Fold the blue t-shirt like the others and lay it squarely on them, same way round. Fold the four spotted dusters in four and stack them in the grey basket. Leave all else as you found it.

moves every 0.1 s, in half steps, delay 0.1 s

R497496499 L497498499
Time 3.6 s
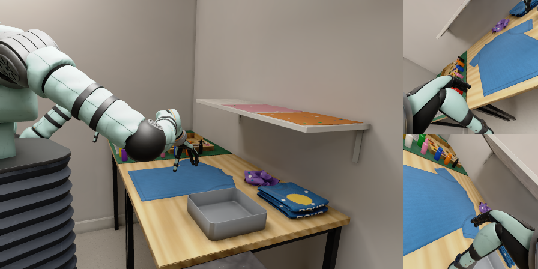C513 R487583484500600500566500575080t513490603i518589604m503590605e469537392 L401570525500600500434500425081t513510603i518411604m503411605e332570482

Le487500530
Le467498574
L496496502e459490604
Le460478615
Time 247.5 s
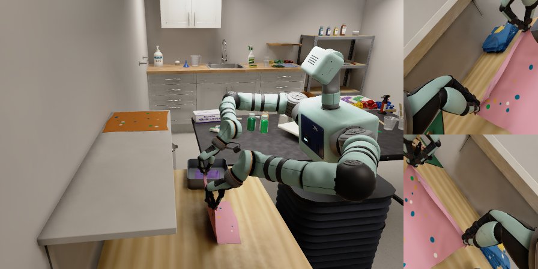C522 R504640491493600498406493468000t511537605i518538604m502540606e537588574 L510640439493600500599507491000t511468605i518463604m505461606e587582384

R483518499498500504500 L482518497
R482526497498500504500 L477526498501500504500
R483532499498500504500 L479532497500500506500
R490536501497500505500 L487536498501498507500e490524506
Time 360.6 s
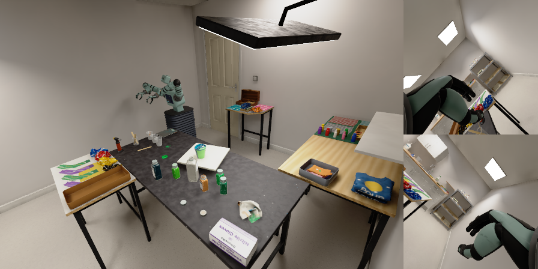C525 R266642891455582465435443450028t512519604i518560605m503560605e267614986 L320642822455582465564557550029t513482604i518440605m504440605e414588821

B550460516
B547462515
B542466513
B537470512
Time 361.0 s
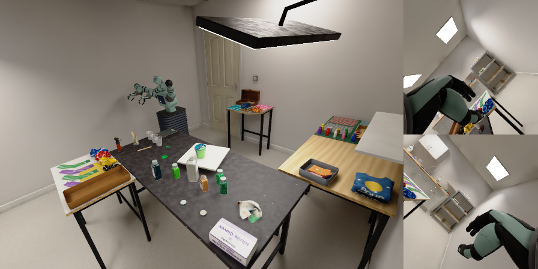C525 R240642885457582463438443447028t512519604i518560605m503560605e238614981 L297642819457582463562557554029t513482604i518440605m504440605e393588823

B531475510
B525480508
B517486505
B509492503
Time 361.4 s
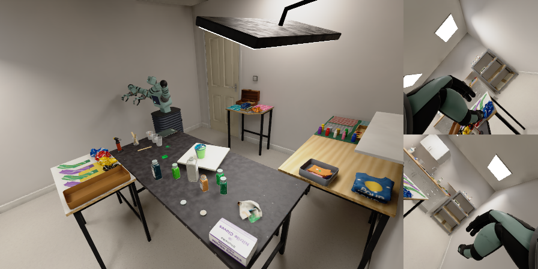C525 R225642881458582461439443445028t512519604i518560605m503560605e222614977 L284642817458582462561557555029t513482604i518440605m504440605e381589823

B504498501
B506499502
B512498504
B520496507
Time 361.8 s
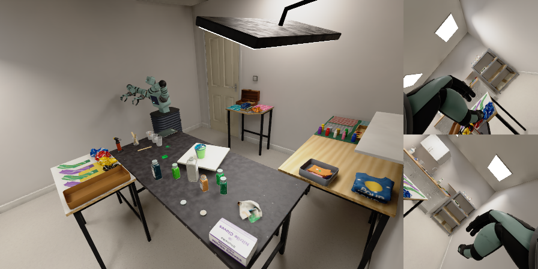C525 R223641879458582461440442445028t512519604i518560605m503560605e219614975 L283641815457582461560558556029t513482604i518440605m504440605e379588822

B527494510
B533493512
B539492514
B545491516
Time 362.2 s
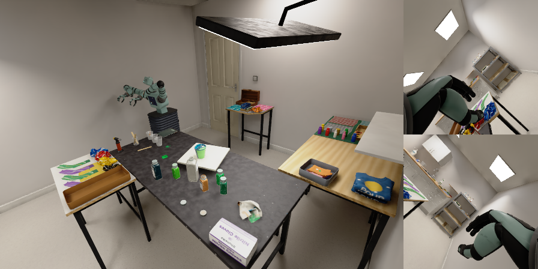C525 R212643869459582460441443443028t512519604i518560605m503560605e205614963 L274642807459582460558557558029t513482604i518440605m504440605e370588816

B550490518
B554490519
B558489520
B562488521
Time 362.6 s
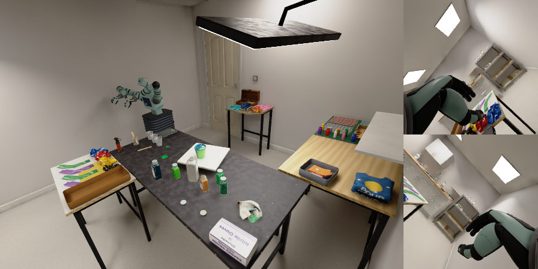C525 R197642849462582458445443439028t512519604i518560605m503560605e183614942 L263642791461582458555557561029t513482604i518440605m504440605e356588804

B564487523
B565487523
B566488523
B567488524
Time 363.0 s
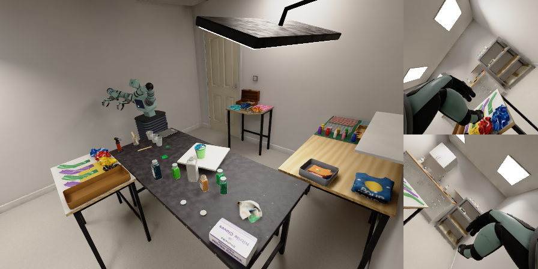C525 R178642824465582455449443436028t512519604i518560605m503560605e158614915 L248642770464582455551557564029t513482604i518440605m504440605e341588790

B566487524
B564487523
B562488522
B559489521
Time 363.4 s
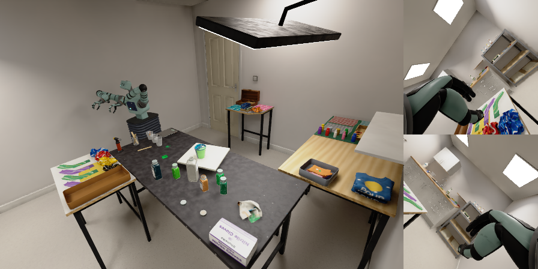C525 R162642796468582453454443432028t512519604i518560605m503560605e135614886 L235642747468582453546557568029t513482604i518440605m504440605e326588775

B555489519
B551490518
B546491516
B541492514
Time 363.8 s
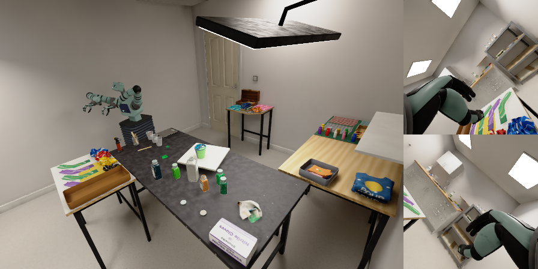C525 R150642773471582451458443430028t512519604i518560605m503560605e118614862 L225642728471582451542557571029t513482604i518440605m504440605e316588761

B535493512
B528494510
B521496508
B515497506
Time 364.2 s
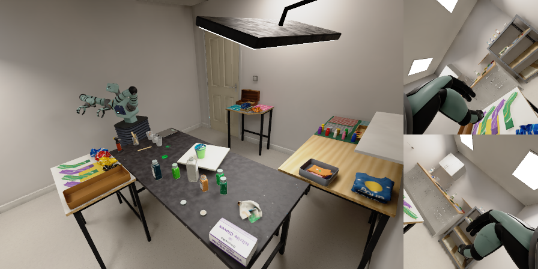C525 R143642758473582450460443428028t512519604i518560605m503560605e109614848 L220642716472582450539557572029t513482604i518440605m504440605e310588754

B508498503
hold
hold
hold
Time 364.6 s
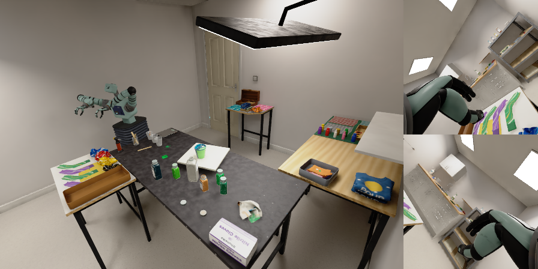C525 R142642755473582450461443428028t512519604i518560605m503560605e108614845 L219642714473582450539557572029t513482604i518440605m504440605e309588753

hold
hold
hold
B503497503
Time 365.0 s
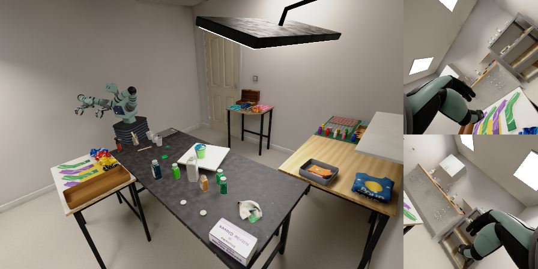C525 R142642755473582450461443428028t512519604i518560605m503560605e108614845 L219642714473582450539557572029t513482604i518440605m504440605e309588752

B508493509
B514487516
B520482523
B526477529
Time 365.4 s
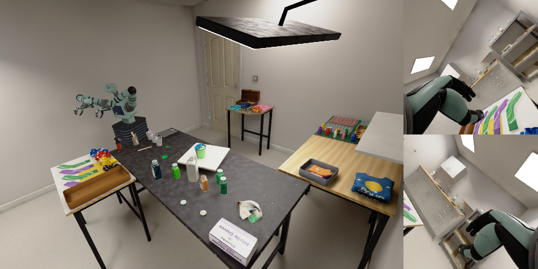C525 R141642750474582449464443427028t512519604i518560605m503560605e101614836 L219642712474582449536558573029t513482604i518440605m504440605e305588753

B531473534
B536470540
B540466545
B544463549
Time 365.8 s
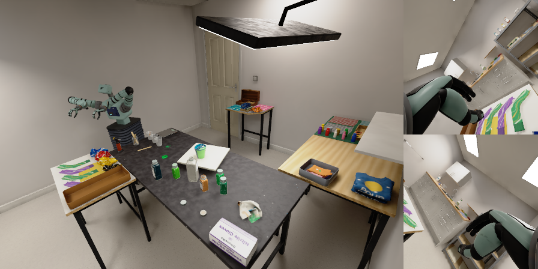C525 R133642732481582446472443423028t512519604i518560605m503560605e084614812 L216642703480582446528557577029t513482604i518440605m504440605e297588754

B547460552
B550458555
B552457557
B554456559
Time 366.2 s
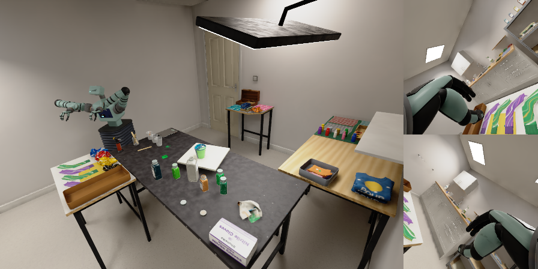C525 R127642702491582444487443419028t512519604i518560605m503560605e065614775 L213642688491582443513557581029t513482604i518440605m504440605e285588753

B554455559
B554455559
B553456558
B551457557
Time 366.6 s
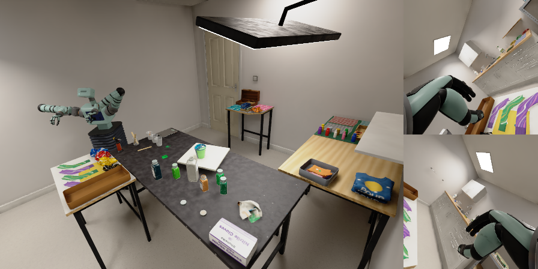C525 R126642675500582443500443418028t512519604i518560605m503560605e052614732 L214642675500582443500557582029t513482604i518440605m504440605e273588751

B549459554
B546462551
B543464547
B539467543
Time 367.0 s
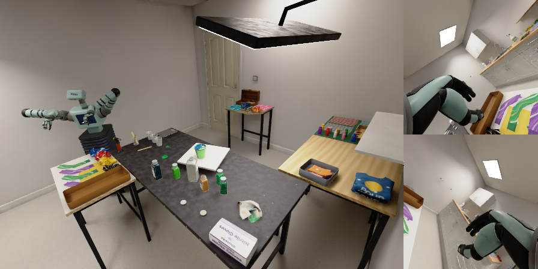C525 R130642647510582444513443419028t512519604i518560605m503560605e048614693 L216642662509582443486557581029t513482604i518440605m504440605e263589747

B534471538
B529475533
B523479527
B518484520
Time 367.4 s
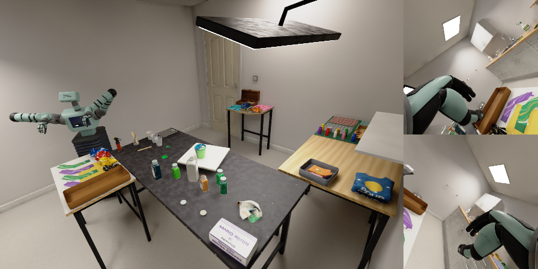C525 R135642629516582445522443421028t512519604i518560605m503560605e048614668 L219642654516582445477557579029t513482604i518440605m504440605e257589744

B512489514
B506494507
B502497503
B501494505
